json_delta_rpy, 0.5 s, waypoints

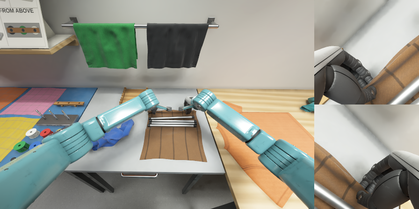R 639 -169 772, 3 1 -100, 100 -1 3, 4, tips 17 41 120, 21 57 123, 4 62 123. L 638 18 772, 3 0 -100, -100 1 -3, 4, tips 16 -41 120, 21 -58 123, 4 -62 123. Base. Head 0 45. Camera 180 0 1289, 71 0 -71, 0 -100 0

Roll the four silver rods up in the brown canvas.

{"right": {"position": {"x": 3.4, "y": 0.0, "z": -5.3}, "rotation": {"roll": 0.0, "pitch": 0.3, "yaw": 0.0}, "grip": 0.00, "thumb": {"thumb_x": 0.0, "thumb_y": 4.4, "thumb_z": -0.7}, "index": {"index_x": 0.0, "index_y": -4.9, "index_z": -0.5}, "middle": {"middle_x": 0.0, "middle_y": -4.4, "middle_z": 0.3}}, "left": {"position": {"x": 3.5, "y": 0.0, "z": -4.9}, "rotation": {"roll": 0.1, "pitch": 0.4, "yaw": 0.0}, "grip": 0.00, "thumb": {"thumb_x": 0.0, "thumb_y": -4.6, "thumb_z": -0.7}, "index": {"index_x": 0.0, "index_y": 4.9, "index_z": -0.9}, "middle": {"middle_x": 0.0, "middle_y": 2.9, "middle_z": 0.0}}, "base": {"forward": -0.1, "left": 0.0, "turn_left": 0.0}, "head": {"pan": 0.1, "tilt": 0.0}}
